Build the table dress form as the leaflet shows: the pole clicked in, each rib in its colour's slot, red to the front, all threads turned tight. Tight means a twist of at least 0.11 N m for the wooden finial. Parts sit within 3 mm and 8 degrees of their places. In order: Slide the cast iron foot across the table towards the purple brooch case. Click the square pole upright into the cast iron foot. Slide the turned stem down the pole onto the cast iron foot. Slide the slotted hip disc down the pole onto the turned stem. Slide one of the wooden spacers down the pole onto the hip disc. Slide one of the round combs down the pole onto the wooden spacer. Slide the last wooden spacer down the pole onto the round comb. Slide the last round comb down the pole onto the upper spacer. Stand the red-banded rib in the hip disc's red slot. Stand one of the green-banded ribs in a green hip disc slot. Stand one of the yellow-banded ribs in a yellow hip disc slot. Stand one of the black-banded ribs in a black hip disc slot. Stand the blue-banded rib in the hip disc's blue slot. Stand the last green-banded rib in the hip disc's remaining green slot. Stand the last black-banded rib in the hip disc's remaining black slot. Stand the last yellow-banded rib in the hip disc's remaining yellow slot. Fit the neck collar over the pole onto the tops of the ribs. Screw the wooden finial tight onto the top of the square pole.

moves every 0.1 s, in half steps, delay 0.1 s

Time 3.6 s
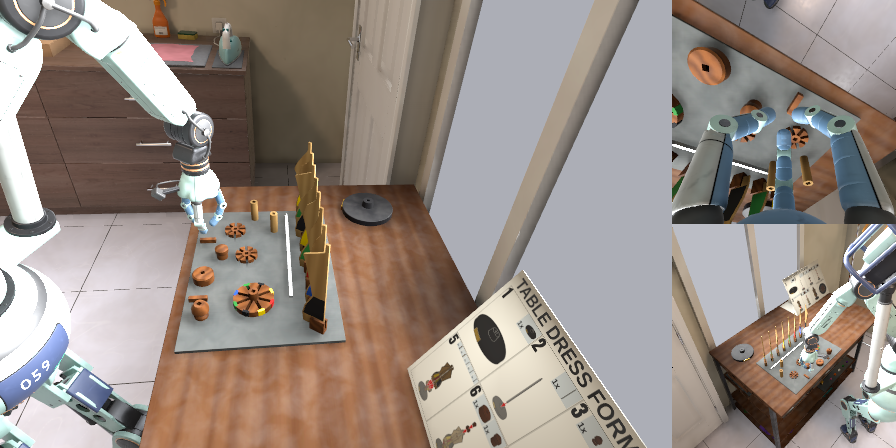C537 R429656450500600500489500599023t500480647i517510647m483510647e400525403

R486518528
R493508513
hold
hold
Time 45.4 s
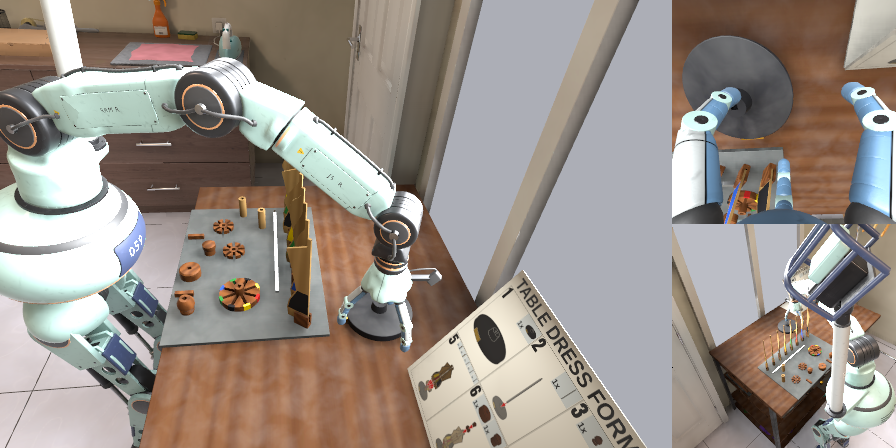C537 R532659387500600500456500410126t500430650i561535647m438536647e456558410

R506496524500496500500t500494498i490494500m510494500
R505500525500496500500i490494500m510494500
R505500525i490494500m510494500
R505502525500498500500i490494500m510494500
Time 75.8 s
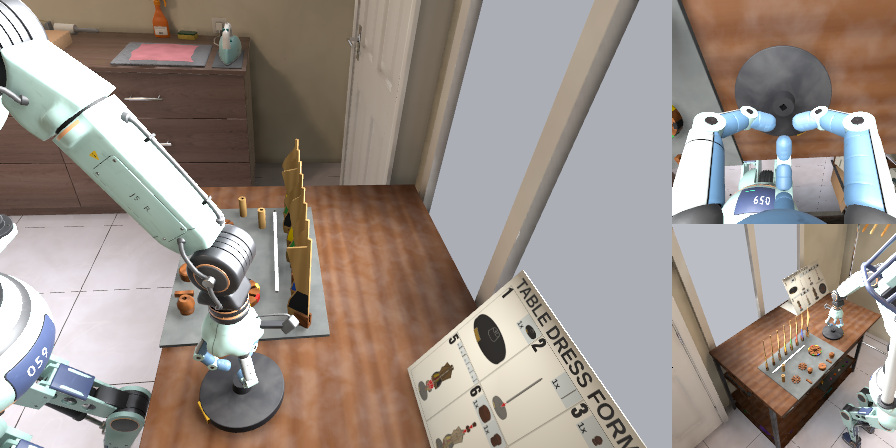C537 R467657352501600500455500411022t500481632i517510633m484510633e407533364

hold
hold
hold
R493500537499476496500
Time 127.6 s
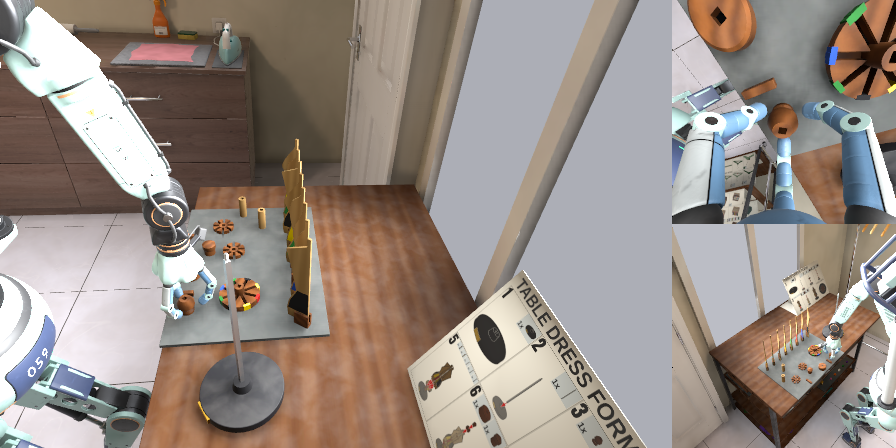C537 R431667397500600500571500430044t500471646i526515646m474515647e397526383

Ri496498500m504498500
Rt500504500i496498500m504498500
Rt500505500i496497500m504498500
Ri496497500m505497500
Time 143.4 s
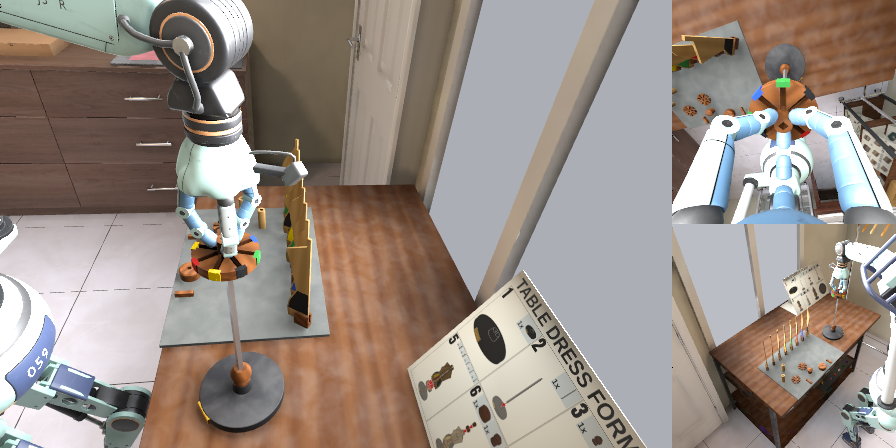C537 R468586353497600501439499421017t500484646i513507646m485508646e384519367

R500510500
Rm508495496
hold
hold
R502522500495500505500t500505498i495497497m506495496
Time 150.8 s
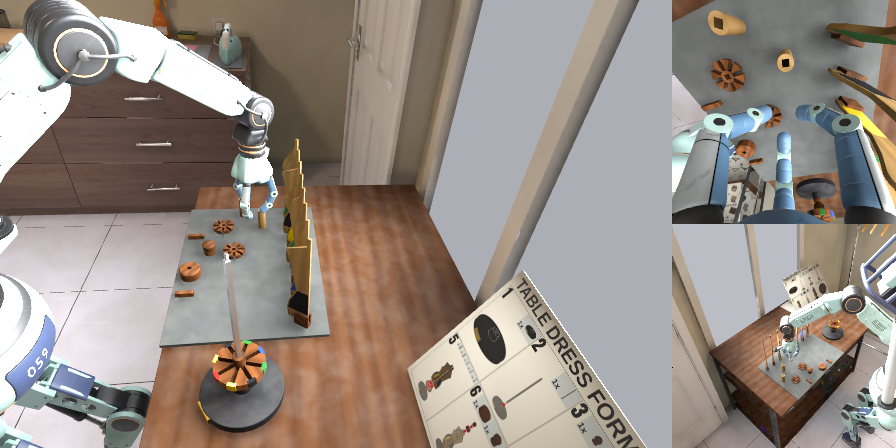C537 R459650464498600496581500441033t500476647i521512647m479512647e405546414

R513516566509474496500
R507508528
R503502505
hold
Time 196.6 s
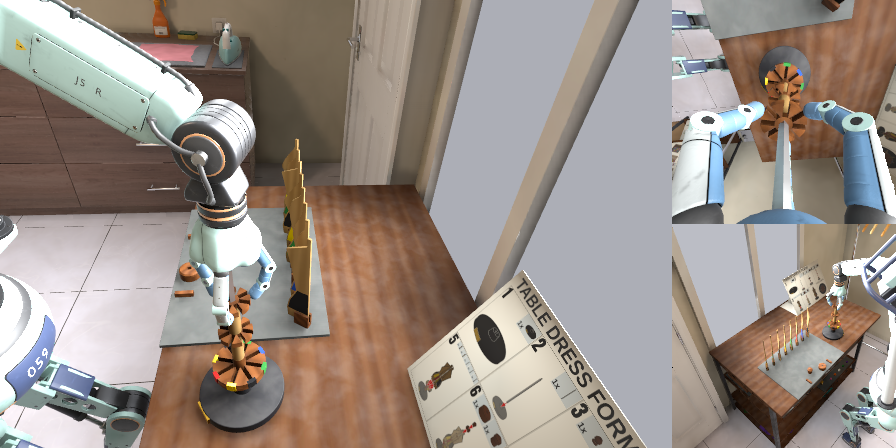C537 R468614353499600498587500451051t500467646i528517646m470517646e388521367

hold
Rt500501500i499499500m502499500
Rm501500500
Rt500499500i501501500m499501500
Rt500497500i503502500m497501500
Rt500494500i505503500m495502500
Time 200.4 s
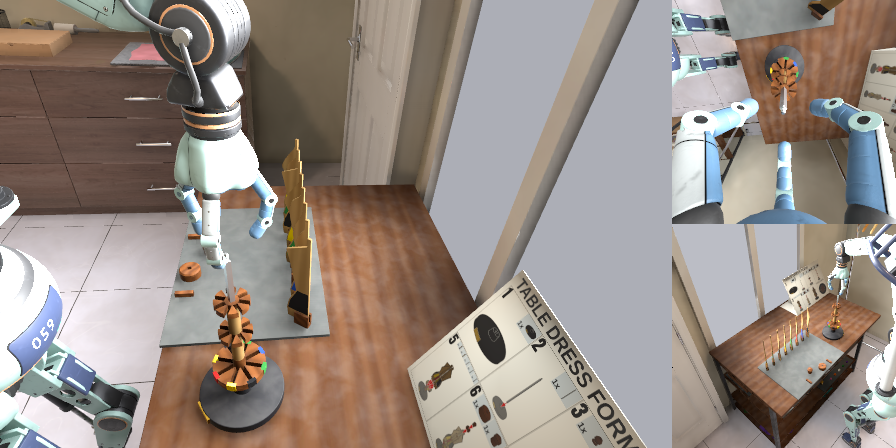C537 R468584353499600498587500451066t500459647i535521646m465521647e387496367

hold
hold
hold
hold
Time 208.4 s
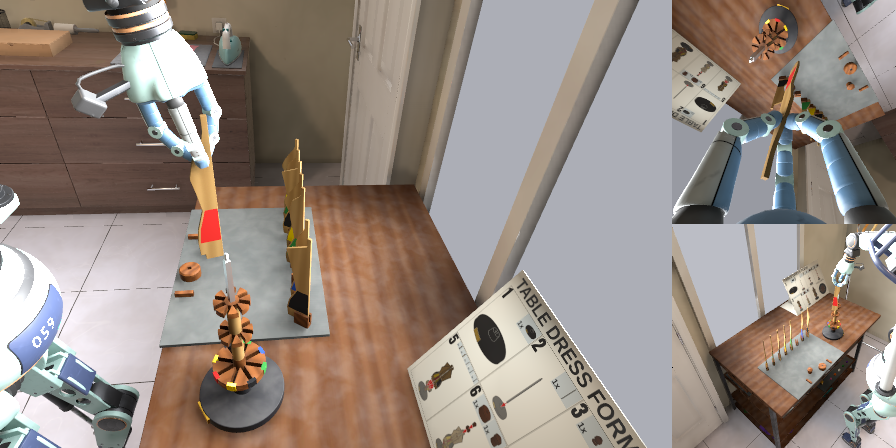C537 R458564364521597511454499589001t500490647i505505645m494505645e361490371

R501502402498468498500
R512510439498478500500
R521516476498488500500
R517512495498494500500i489483489m514484487
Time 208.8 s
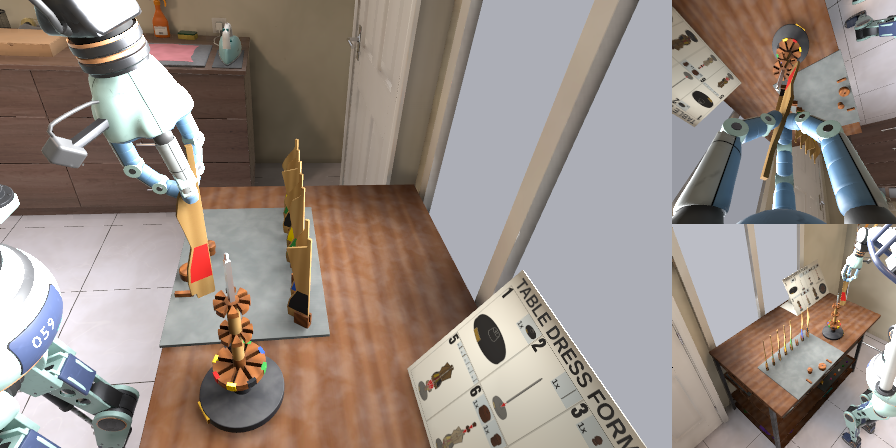C537 R461565350520597515439500579001t500490647i505505645m494504645e367491368

R508504502
hold
hold
R499502496496500497500t500523486i490482490m513483487
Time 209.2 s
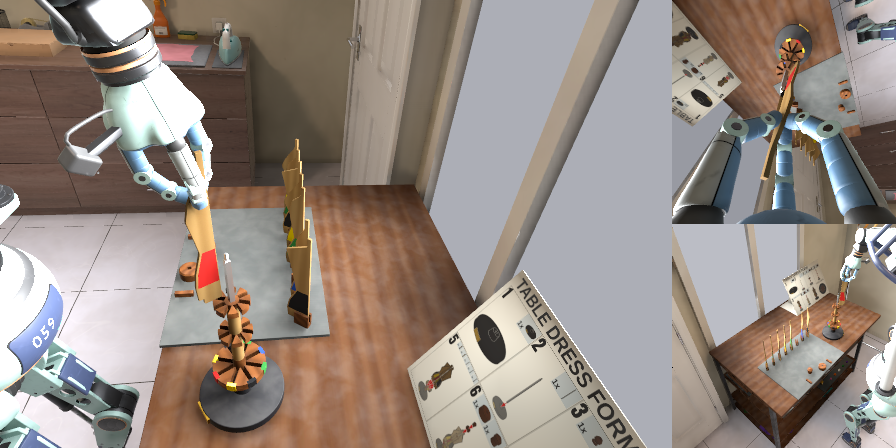C537 R462566350520597515439501579001t500490647i505505645m494505645e368491368

R497504493495502497500
R497502495496502497500
hold
hold
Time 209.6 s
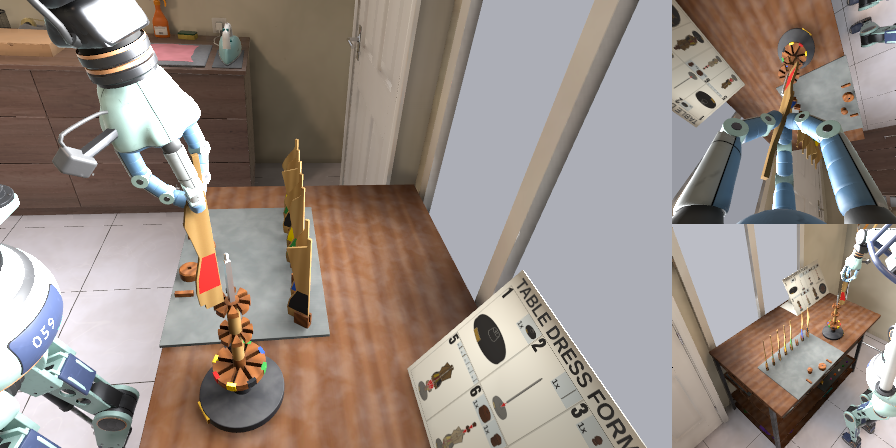C537 R461566349522597512439504579001t500490647i505504645m494504645e367491369

hold
R498504500
R496508499i491482490m512483488
R496514499
R498518500
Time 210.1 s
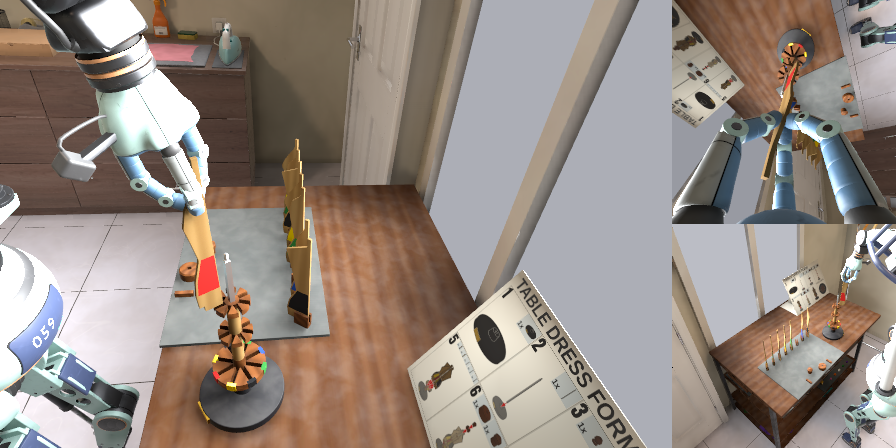C537 R461568349522597512439504579001t500490647i505504645m494504645e367491369

R500514500
hold
hold
Rt500524485i491483490m511482488
R500504500
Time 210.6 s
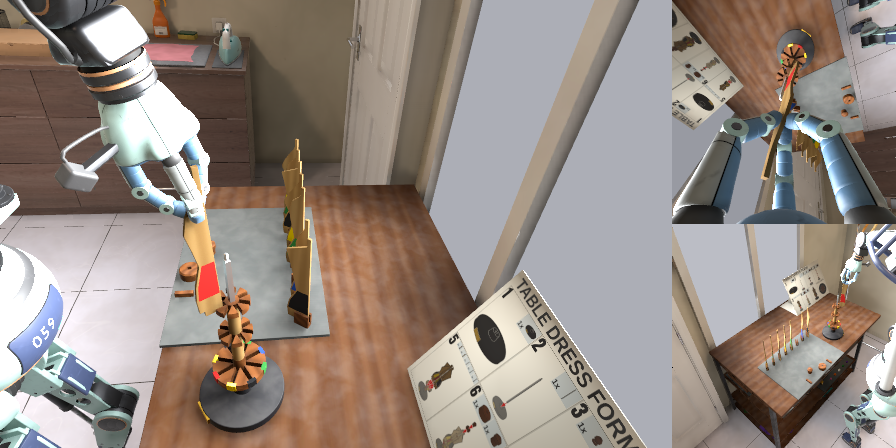C537 R461570349522597512439504579001t500490647i505504645m494504645e367491369

R502526500
R502550500500500502500
R502560500
R502558500
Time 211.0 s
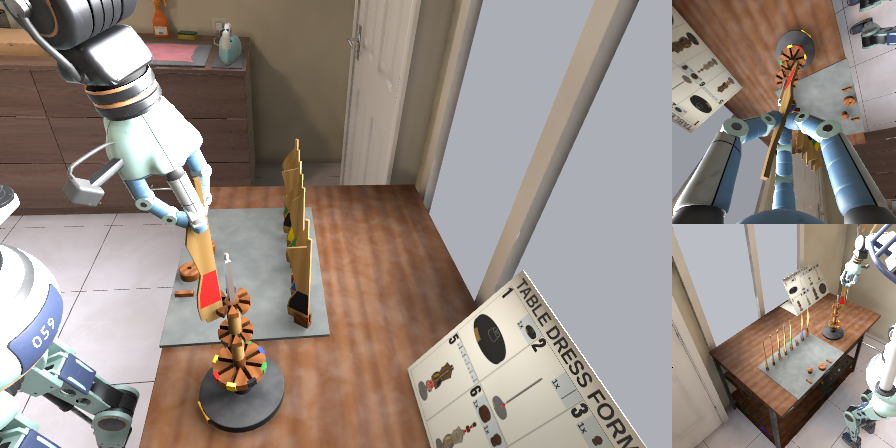C537 R461575349521597512439503579001t500490647i505504645m494504645e369491368

R500534500
R498510500
hold
R500500500
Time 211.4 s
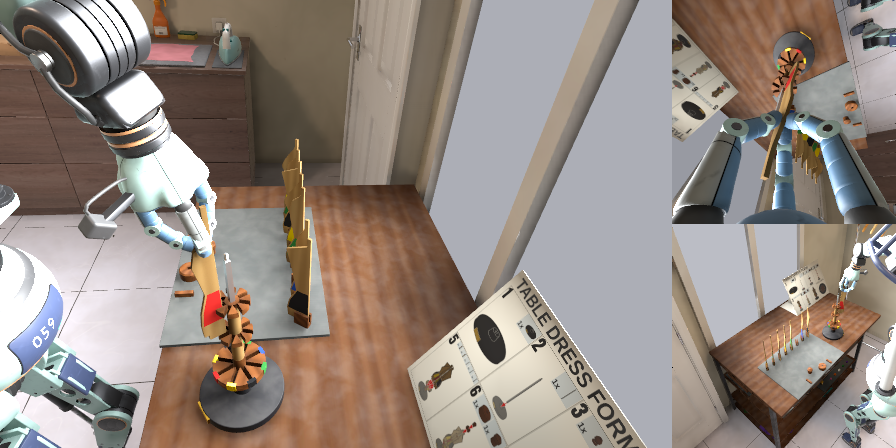C537 R461583348521597512439503579001t500490647i505504645m494504645e371492367

hold
R502504500
R502506500
R500514500
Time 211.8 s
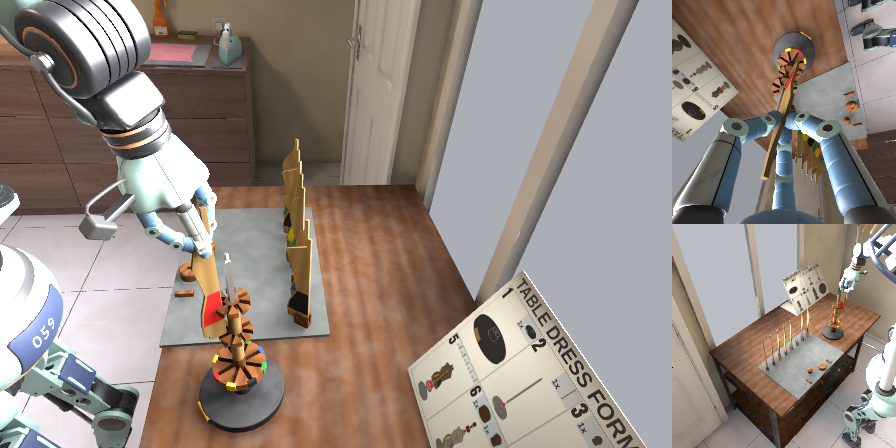C537 R461584349521597512439503579001t500490647i505504645m494504645e372492367

R500518500
R500512500
hold
hold
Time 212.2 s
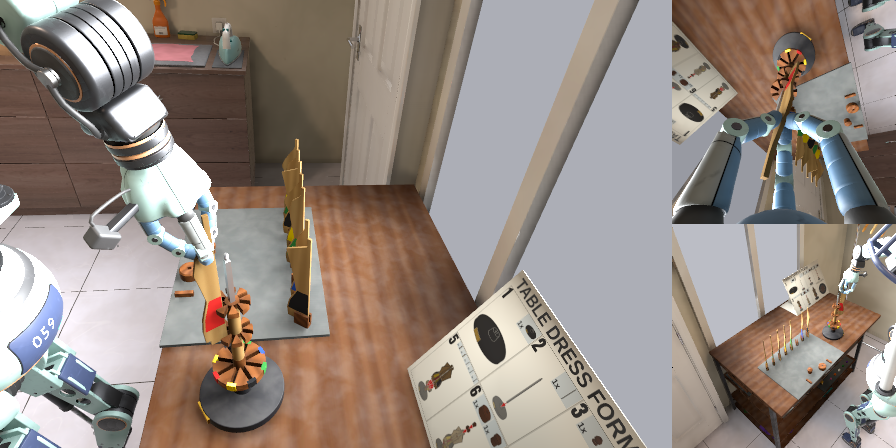C537 R461587349521597512439503579001t500490647i505504645m494504645e373492367

R500528500500498500500
R500558500
R502570500498496500500
R502564502
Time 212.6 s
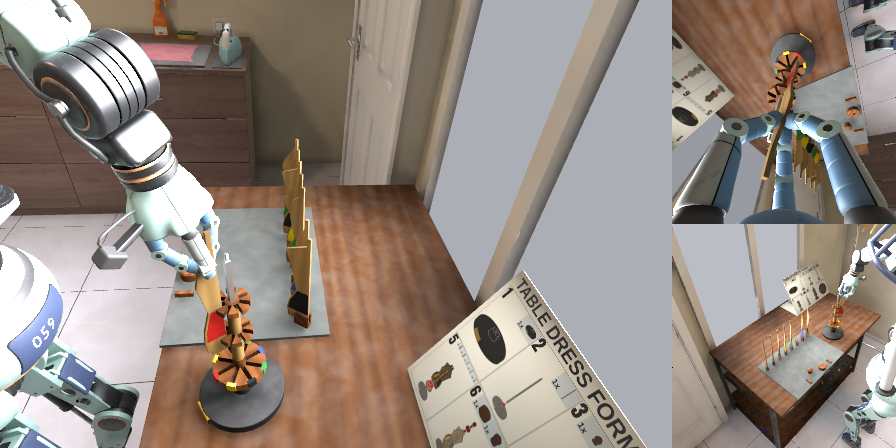C537 R462597349520597512438504578001t500490647i505505645m494504645e377493366

R500550502
R502536502500500500500
R502518500t500525484i492483491
R500506500
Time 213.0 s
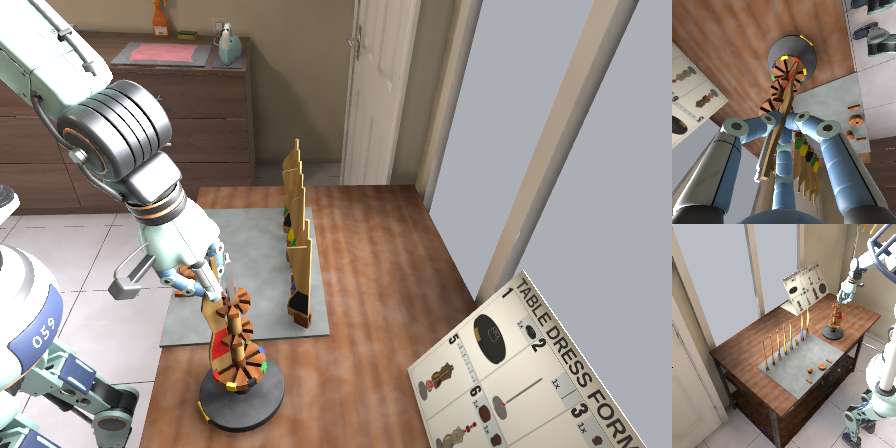C537 R462605349520597512437504578001t500490647i505504645m494504645e382495364

hold
hold
R502502500
R502506500
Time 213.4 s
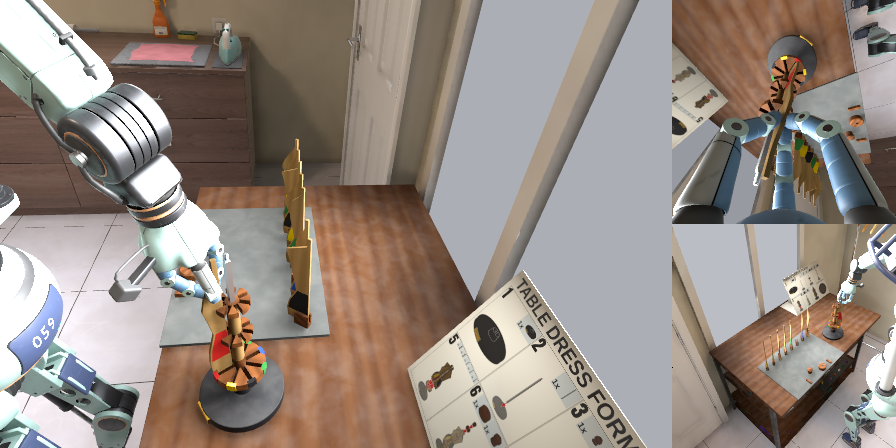C537 R462605349520597512437504578001t500490647i505505645m494504645e382495364

R502512500
R500516500
R500516500
R500514500
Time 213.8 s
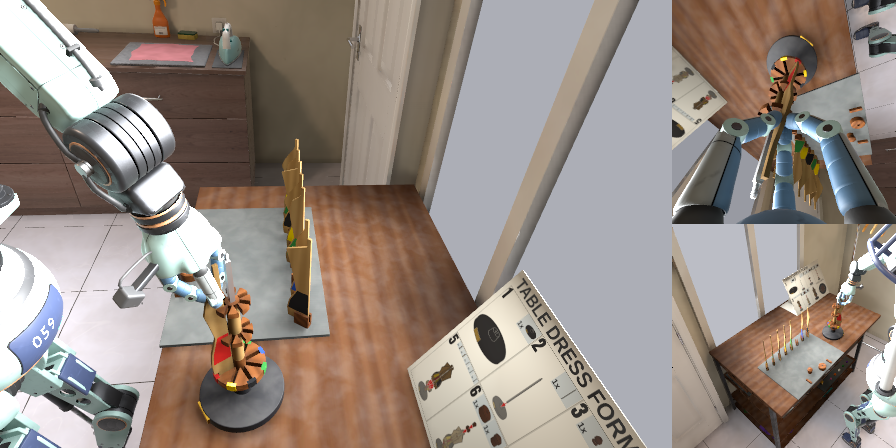C537 R462608349520597512437504578001t500490647i505505645m494504645e384495364

hold
hold
hold
R500502500
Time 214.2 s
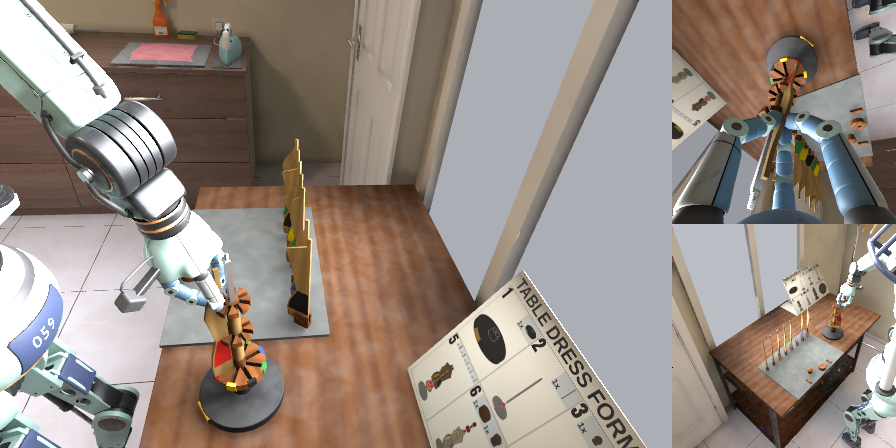C537 R462609349520597512437504578001t500490647i505505645m494504645e384496364

R500504500
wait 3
Rt500513493i495493496m506493495
Rt500501500i499500500m501500500
Rt500498500i502501500m498501500
Rt500496500i504501500m496501500
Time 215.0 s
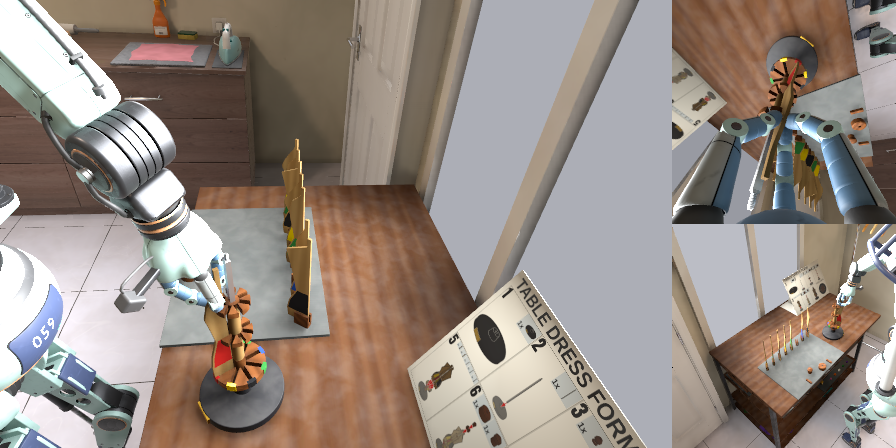C537 R462610349520597512437504578003t500489648i506506646m493506646e384496364

Rt500493499i508503500m494502500
Rt500493499i510504501m493503501
Rt500496499i507503501
Rt500499500
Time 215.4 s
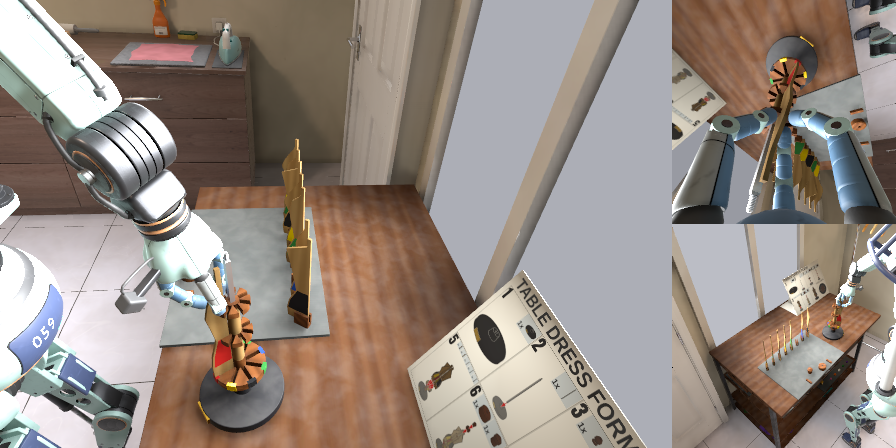C537 R462610349520597512437504578019t500481647i515509646m486508646e384496364

Rt500501500i501500500
R500500502
hold
hold
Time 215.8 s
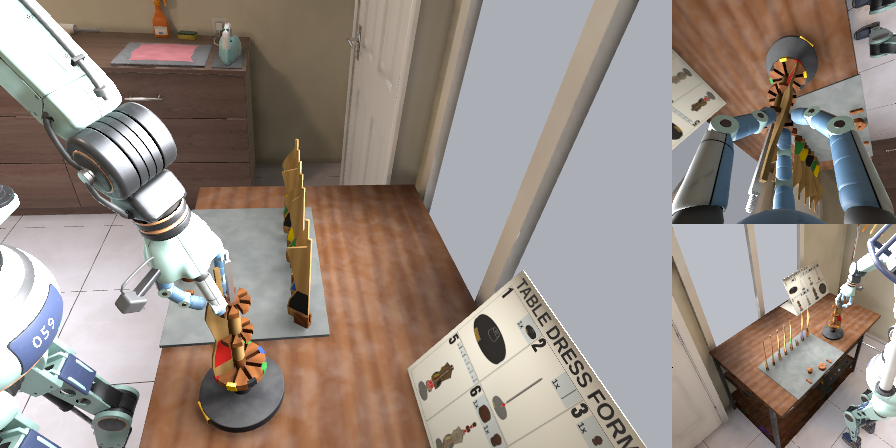C537 R462610349520597512437504578020t500482647i515509646m485509647e384496364

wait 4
R498466500
R500432500
R500416500
R501412504m499500500
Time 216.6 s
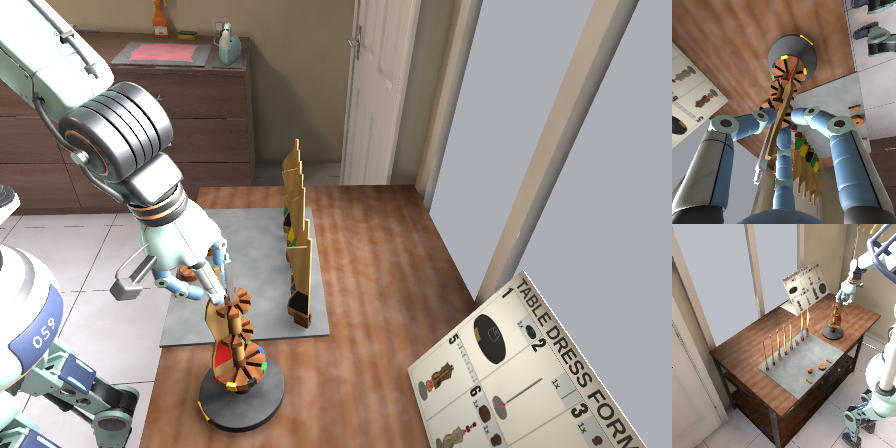C537 R462603349520597512437504578020t500482647i516509646m485509647e380494365

R502416519500504500500
R504422540500510500500
R504424560500516500500
R504426572500520498500
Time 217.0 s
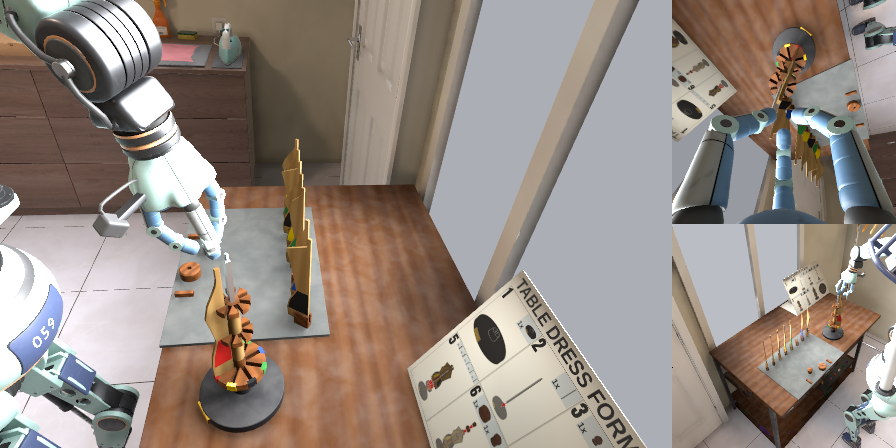C537 R462584354521597510440504580021t500482647i516509646m484509647e371491368

R505426578500520498500
R507428579500520498500
R507430579500520498500
R506430581500520498500
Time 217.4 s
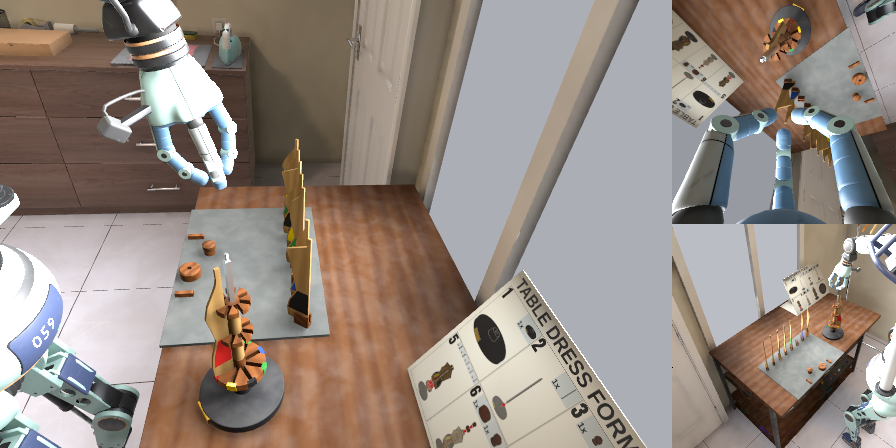C537 R463566372525597505455506589021t500482647i516509646m484509647e362490371

R508442585500522498500
R508460593501524496500
R507500597501524496500
R508536595503524496500
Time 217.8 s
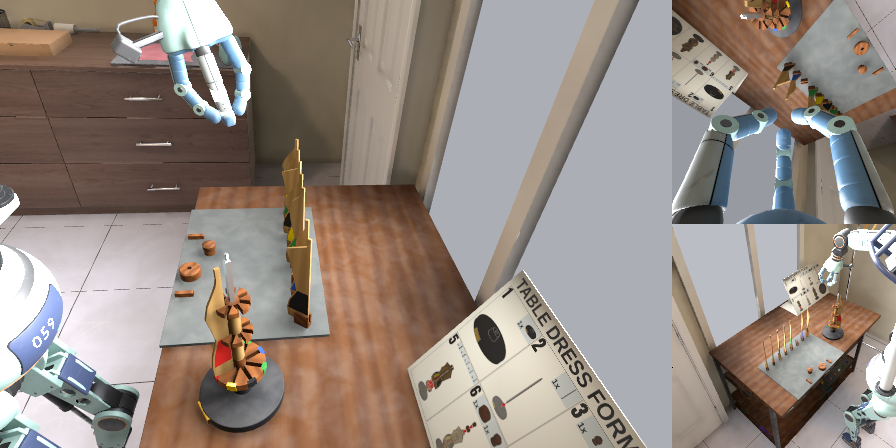C537 R465555389527596501469508595021t500482647i516509646m484509647e363490371

R507556589503522496500
R506564585501520494500
R506568585501520494500
R506568585503520495500
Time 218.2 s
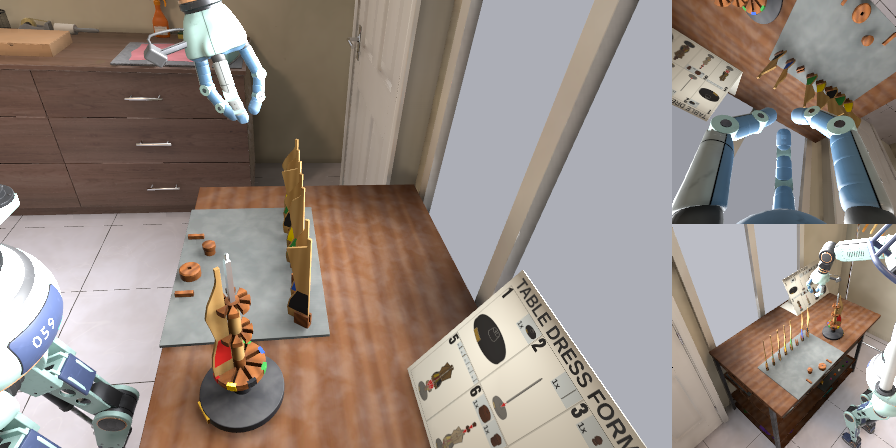C537 R466566409530595496486509599021t500482647i516509646m484509647e370491375

R506568585503520495500
R506566583504520493500
R506566585504520493500
R504566584503518495500
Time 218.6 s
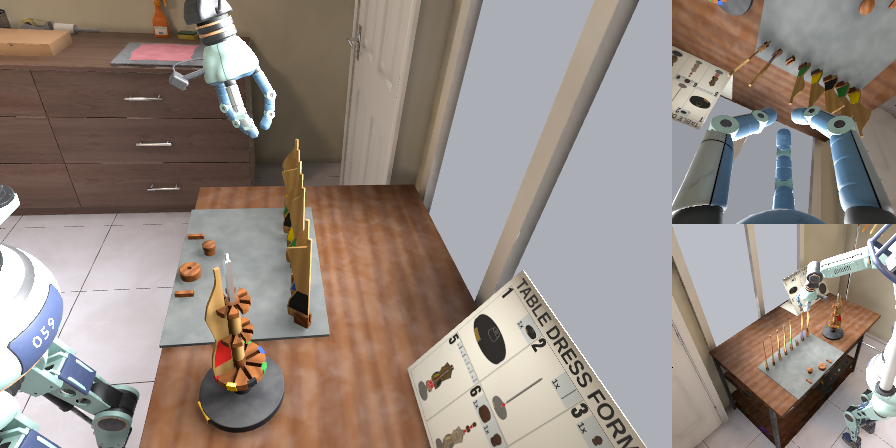C537 R468582429534594491504508600021t500482647i516509646m484509647e382496387

R506568585503518495500
R506568583504520493500
R506566583504520493500
R506566585504520493500
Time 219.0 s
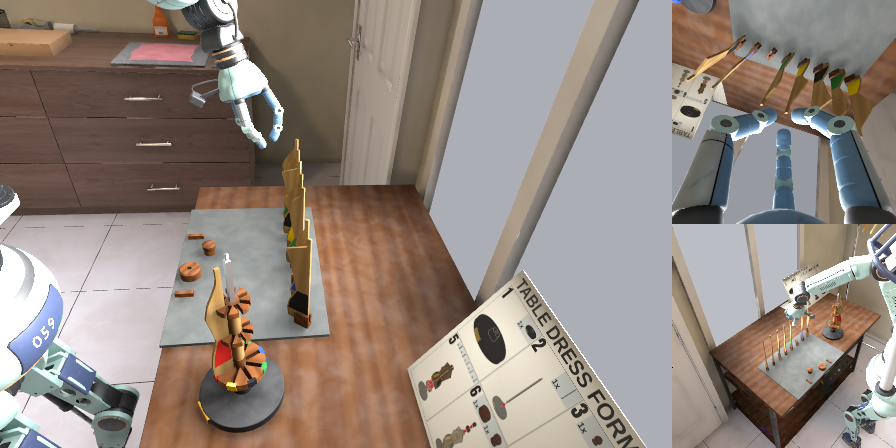C537 R469597448536592487520506598021t500482647i516509646m484509647e391504402

R506568585504520493500
R506568583504518493500
R506568583502518492500
R506566583501518494500
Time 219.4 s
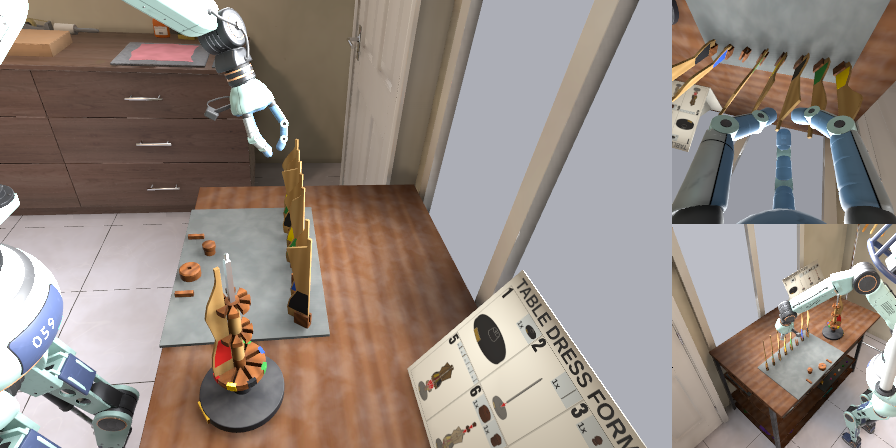C537 R470612466539591483534503594021t500482647i516509646m484509647e398518419

R505562578503518495500
R505554568503516495500
R502532539
R502510513503502496500
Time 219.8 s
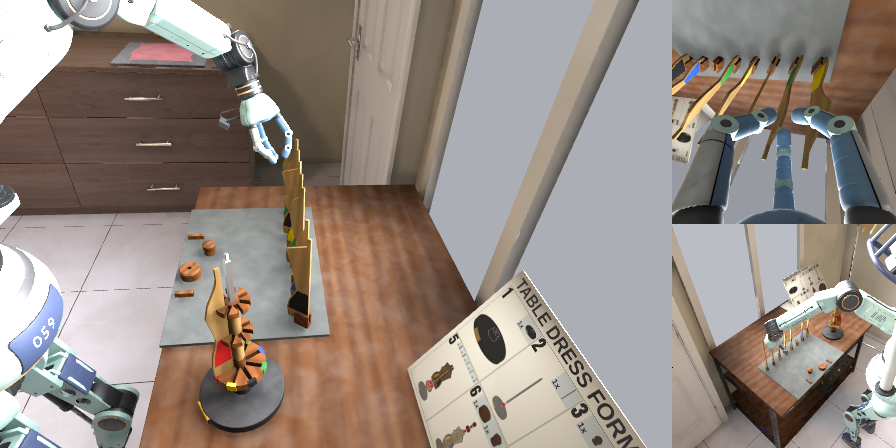C537 R471624482539589478546501589021t500482647i516509646m484509647e401532431

R500498498502500498500
hold
R502502498
R514510489498498500500
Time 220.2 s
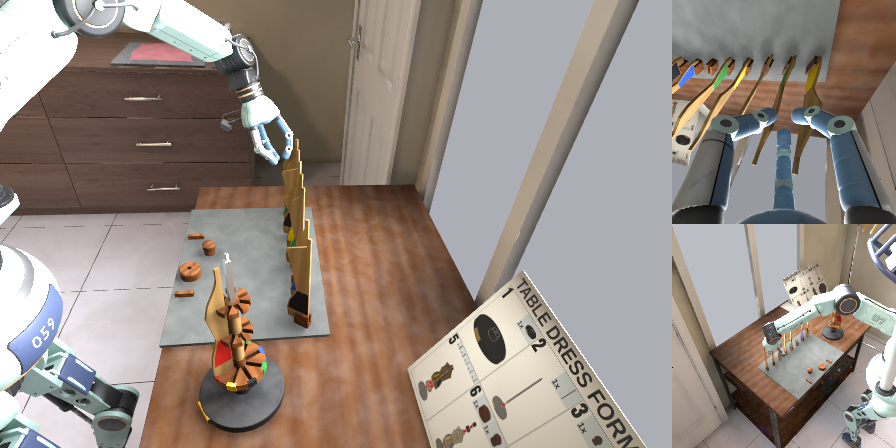C537 R471625482540589479547500589021t500482647i516509646m484509647e401532431

R529518477
R536518474
R534514482
R520508490
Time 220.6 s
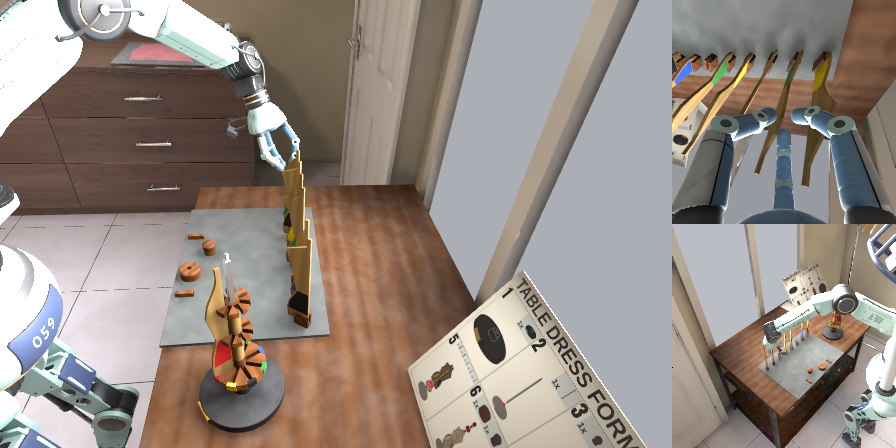C537 R477628478540589479546500589021t500482647i516509646m484509647e405534430

hold
R500500500
Rt500505500i496498500m505498500
hold
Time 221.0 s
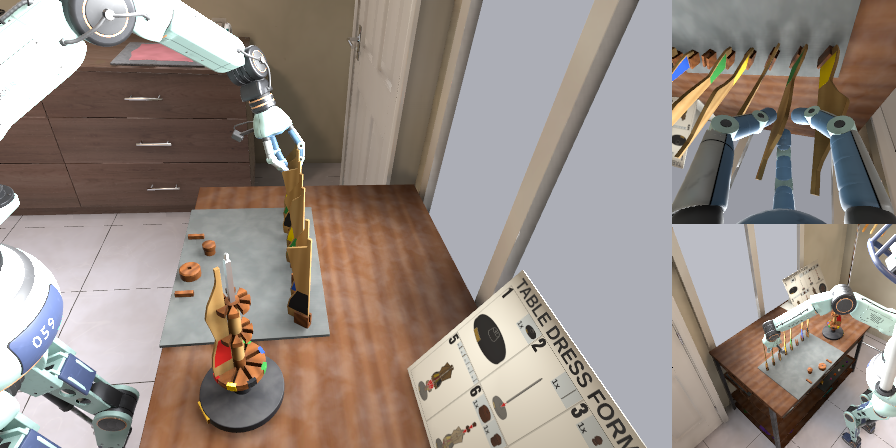C537 R479629477540589479546500589021t500482647i516509646m484509647e405535430

Rt500505500i496498500m505498500
Rt500505500i496497500m505497500
Rt500505500i496497500m505497500
Rt500501500i496497500m505497500
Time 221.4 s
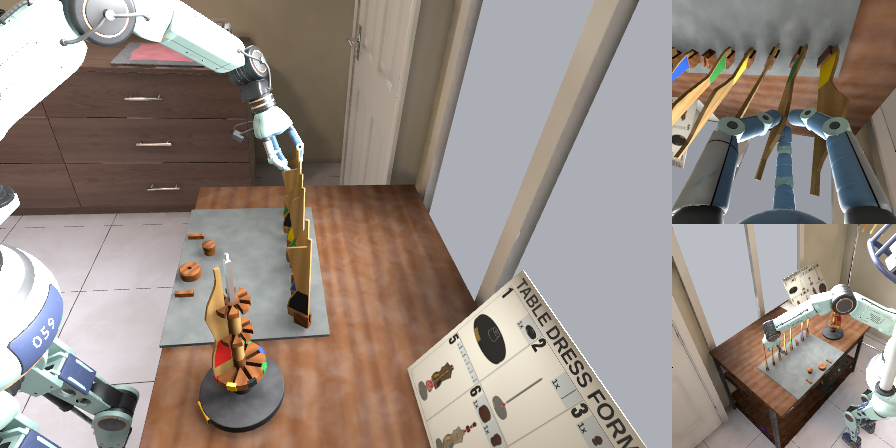C537 R479629477540589479546500589009t500488647i511507647m489507647e405534430

Rt500504498i495497497m505496497
Rt500512493i487492491m513491490
Rt500519489i481488485m519487484
Rt500520488i482487486m518487485
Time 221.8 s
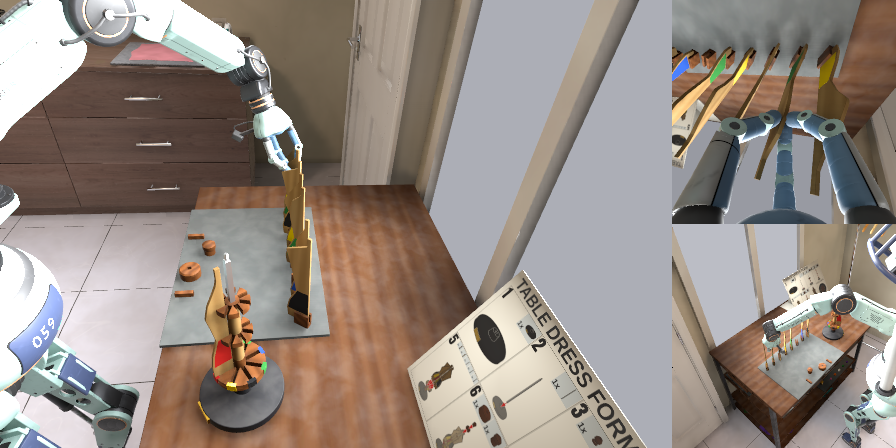C537 R479629477540589479546500589002t500489647i507505645m494505645e405535430

Rt500520488m517487486
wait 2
R500464500m516486486
R500428500
R498412500i484487488m516486487
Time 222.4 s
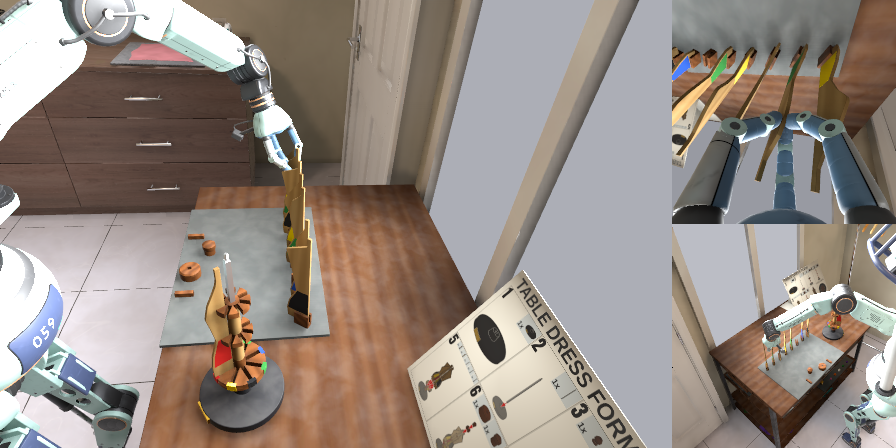C537 R479626477540589479546501589001t500490646i506505644m495505645e405533429

R491412504500502502500
R464422519502512502500i482488486m515485487
R438434524505524503500
R443442489505532505500
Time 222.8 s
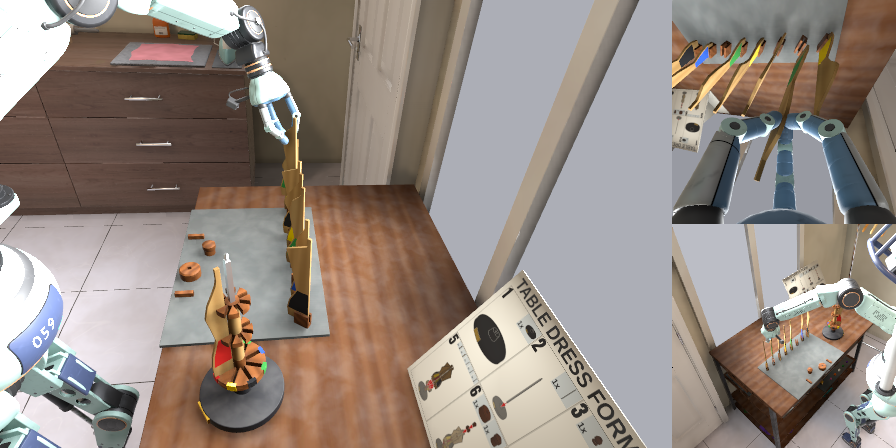C537 R475607479539590478549500587001t500489646i506505644m495505645e400526427

R462444446503536505500
R487454414503534505500
R500464398503530505500
R505468393501528504500
